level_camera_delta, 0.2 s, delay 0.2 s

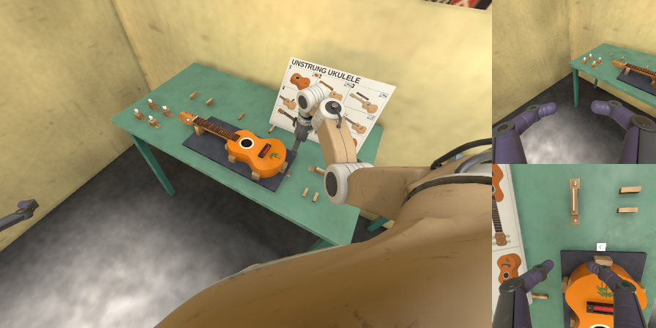R 206 588 506, 7 99 8, -56 11 -82, 51, tips 0 -40 146, 0 28 147. L -500 398 178, -20 47 86, 97 0 22, 47, tips 0 32 130, 0 -31 131. Base. Head -28 54. Camera 686, 0 81 58, 100 0 0

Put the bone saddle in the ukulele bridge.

R536512485492563519472t500519500i500488500 L500500500500500500501t500501501i500500500
